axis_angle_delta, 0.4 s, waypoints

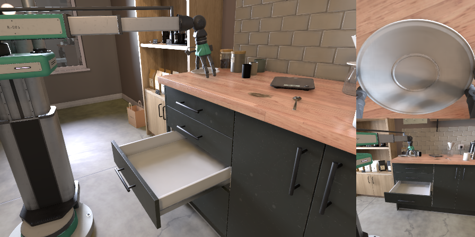R 194 948 949, 3 16 -99, -99 15 0, 126, tips 19 -79 143, 18 80 142, -18 78 143, -18 -80 143. Camera 1229 396 1149, -87 33 -36, 36 93 -3

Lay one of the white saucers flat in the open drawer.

position: -0.4 -6.6 0.0; rotation: -0.49 0.47 -0.74 0.7; thumb: 0.0 1.4 0.5; index: 0.0 -2.5 0.8; middle: 0.0 -2.3 0.7; ring: 0.0 2.6 0.8
